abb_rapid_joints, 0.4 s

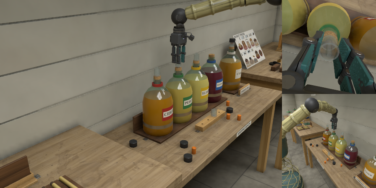R joints 130 19 45 79 -46 -74 34, 855 -88 374, 0 0 -100, -8 100 0, 30. Torso joints 561. Base. Camera -132 1107 770, 69 -63 -36, -68 -73 -3
MoveAbsJ [129.8,18.5,45.5,79.0,-45.8,-74.0,33.9], vmax, fine, tool0;
g_MoveTo 30.2;
Set_torso [561.5];
Set_base [0.0,0.0,0.0];

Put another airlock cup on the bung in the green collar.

MoveAbsJ [129.4,18.6,45.2,79.3,-45.9,-73.2,33.9], vmax, fine, tool0;
g_MoveTo 26.5;
Set_base [0.1,0.0,0.0];
